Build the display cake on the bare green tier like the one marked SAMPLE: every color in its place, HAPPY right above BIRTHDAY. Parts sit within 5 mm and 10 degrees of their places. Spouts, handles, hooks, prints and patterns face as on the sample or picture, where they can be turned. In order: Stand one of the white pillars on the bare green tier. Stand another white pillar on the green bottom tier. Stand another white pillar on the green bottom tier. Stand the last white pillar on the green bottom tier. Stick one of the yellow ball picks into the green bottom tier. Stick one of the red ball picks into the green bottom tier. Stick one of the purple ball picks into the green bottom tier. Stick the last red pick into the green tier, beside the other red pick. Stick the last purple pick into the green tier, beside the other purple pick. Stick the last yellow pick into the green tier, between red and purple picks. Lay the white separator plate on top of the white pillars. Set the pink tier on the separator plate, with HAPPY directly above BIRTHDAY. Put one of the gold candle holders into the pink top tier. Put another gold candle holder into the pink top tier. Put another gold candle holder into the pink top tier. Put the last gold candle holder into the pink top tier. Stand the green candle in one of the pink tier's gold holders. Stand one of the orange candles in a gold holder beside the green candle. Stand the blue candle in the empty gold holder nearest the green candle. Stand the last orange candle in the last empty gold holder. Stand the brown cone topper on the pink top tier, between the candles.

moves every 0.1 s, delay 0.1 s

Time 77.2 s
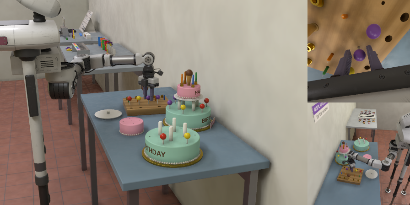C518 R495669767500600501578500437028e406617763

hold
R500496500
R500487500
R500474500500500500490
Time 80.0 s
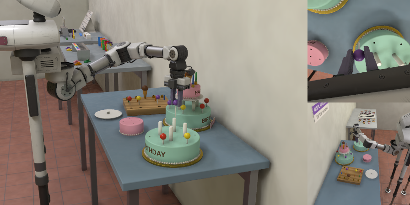C518 R531641655498600499578501437024e468594721

R530500448
R529502449
R527505454
R523509462
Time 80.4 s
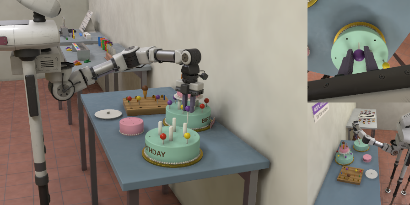C518 R543641635498600499578501438024e479596700

R516513474
R509513486
R504509496
hold
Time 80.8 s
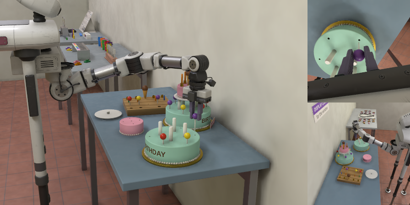C518 R549646625499600499578500438024e483599686

R500500500
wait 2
R500502500
R500505501
R500507501
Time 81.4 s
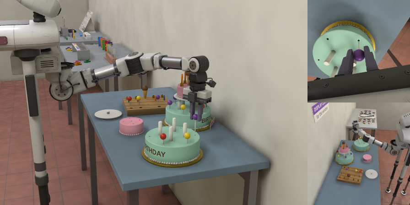C518 R549646625499600499578500437024e484600686

R500507501
R500507500
R500507500
R500509500
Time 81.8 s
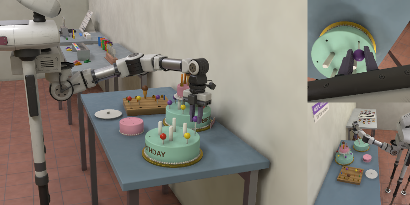C518 R549649626499600499578500437024e484601687

R500513500
R499516500
R500518500500500500500
R500519501
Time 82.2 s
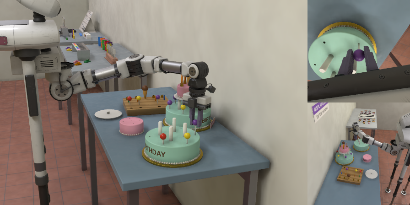C518 R549653625499600499578500437024e484603688

R500519501
R500515500
R500509500
hold
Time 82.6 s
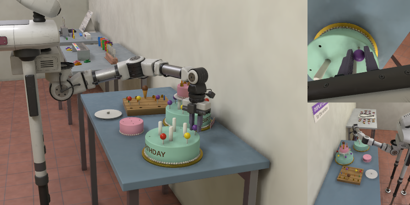C518 R549658625500600498578499437024e485605689

hold
R501501500500500500500
hold
hold
hold
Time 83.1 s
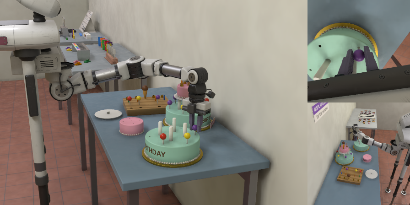C518 R549658625500600499578500437024e485605689

R500500500500500500500
hold
hold
hold
R500500500500500500516
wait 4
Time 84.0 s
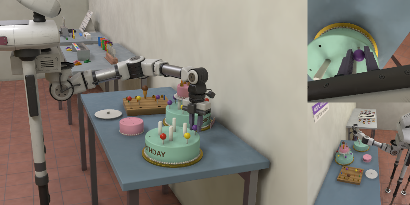C518 R549658625500600499578499437032e485605689

hold
hold
R500494500
R500486501
R498471504
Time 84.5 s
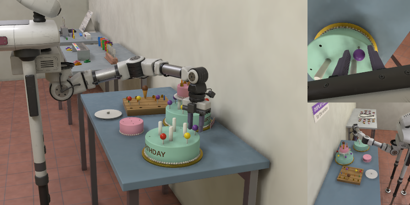C518 R549657626500600499578500437040e485605689

R495460509
R487461523
R478473538
R473487549
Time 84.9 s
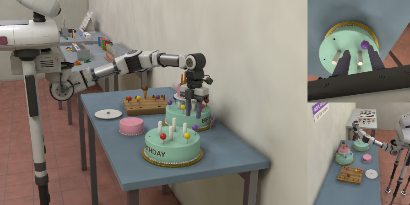C518 R545643631500600499578499437040e482598692

R471497552
R470502553
R470504553
R470504553
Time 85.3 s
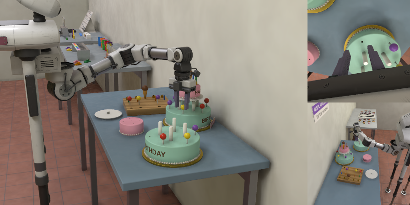C518 R533642652500600499578499437040e473595714

R470504553
R470504553
R470504553
R471504553
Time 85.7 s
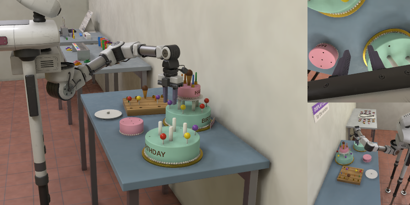C518 R521643673500600499578499437040e459595733

R471503553501500500500
R470503553
R470504552
R470504552
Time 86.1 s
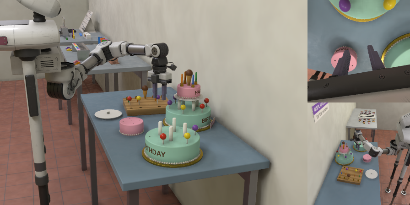C518 R509644694501600500578499437040e441597747

R471503552e451505522
R471503553
R471503552
R470504552
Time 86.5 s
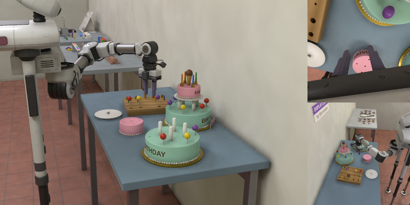C518 R497646715500600500578500437040e422600757

R470504552
R470504553
R471503552
R471504552501500500500
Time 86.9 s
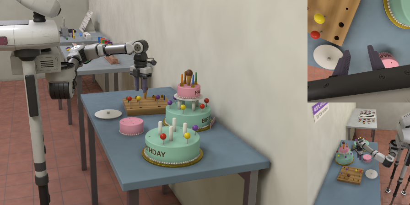C518 R485647735500600500578500437040e403605761

R471506552e458496497
R473515549e461494495
R475524545
R483536531
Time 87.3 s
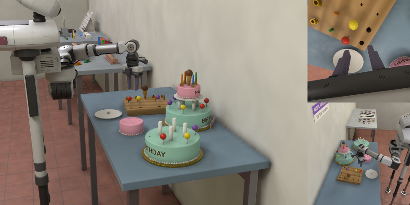C518 R473651755500600500578500437040e386605761

R491542516
R497538504
R499528501
R500515500
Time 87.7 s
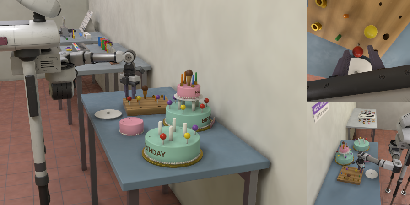C518 R470666762500600500578500437040e380613761

hold
R500501499
hold
R500500500
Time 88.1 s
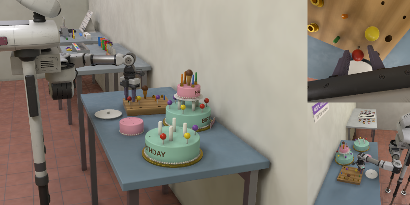C518 R470669761500600501578500437040e380615761

R500500500500500500477
hold
R500500500
hold
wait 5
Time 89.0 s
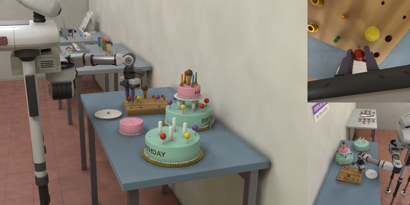C518 R470669762500600501578500437025e380615761

hold
R500496500
R500487500500500500490
R500474500
R500461500
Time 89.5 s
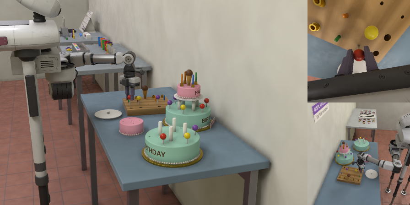C518 R470666762500600501578500437024e380614761

R501455494
R504455481
R508462467
R510474454
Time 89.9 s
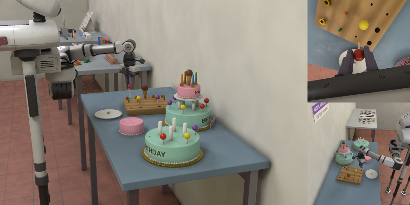C518 R471649757500600501578500437024e382606760

R511486447
R512494444
R512497443
R512498443499500500500e528485497
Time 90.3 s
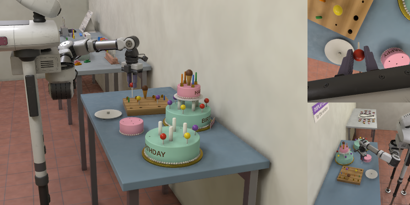C518 R476643736500600501578501437024e389599759

R511497443
R512497444
R512498444e539492494
R512498443e546501495
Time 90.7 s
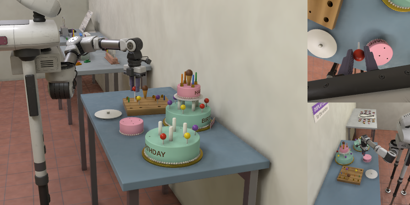C518 R480642713500600501578500437024e401593758

R512497443499500500500e547499492
R512497444e549498488
R511497444e553503485
R511497443
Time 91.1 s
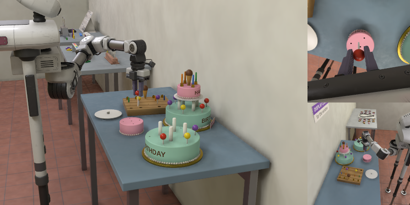C518 R485641691500600500578500437024e419591754

R512498443e552499476
R512498444e553503473
R512498444e551502469
R512497444499500501500
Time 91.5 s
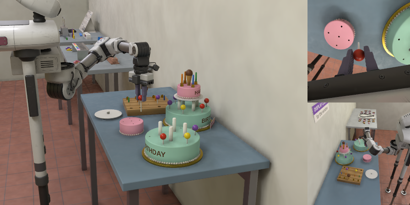C518 R490640668500600500578500437024e441592745

R512497443e547501461
R512497443e546506459
R512499443e540503457
R512500444
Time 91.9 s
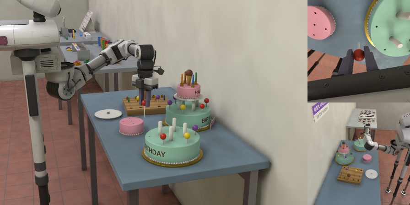C518 R495639646499600499578501438024e460593730

R511503447
R509510453
R507516464
R505518478
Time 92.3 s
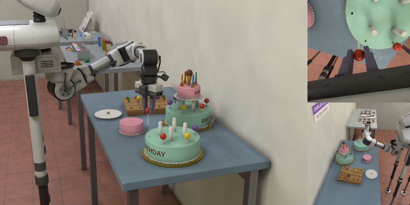C518 R500641625499600499578501438024e472591712

R503515491
R501509497
hold
hold
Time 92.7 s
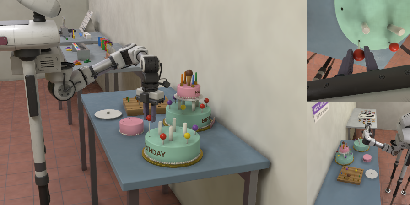C518 R501646621499600499578500438024e475594707

hold
R499503500
R499506499
R500508499499500500500
R500506499
